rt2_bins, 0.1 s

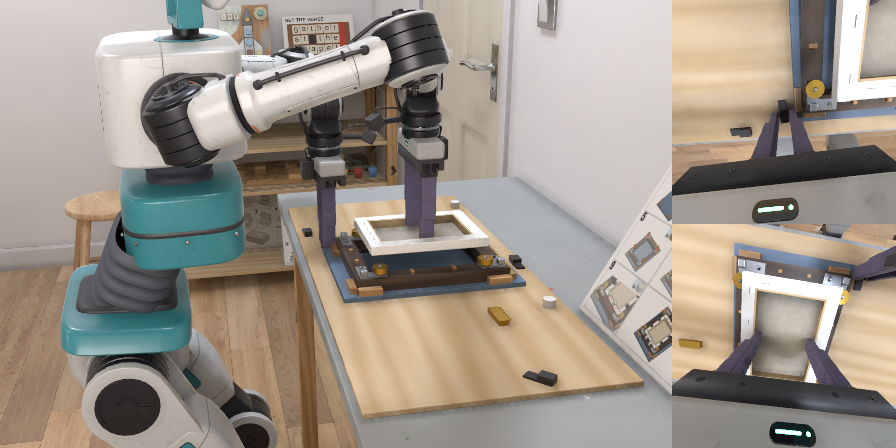R 443 -40 868, 0 0 -100, 5 100 0, 83. L 307 107 810, 0 -1 -100, 1 -100 1, 20. Base. Camera 18 -1316 1350, 20 92 -33, 98 -22 -3

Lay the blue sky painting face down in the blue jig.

0 128 128 128 128 128 128 85 128 128 128 128 128 128 255 128 128 128
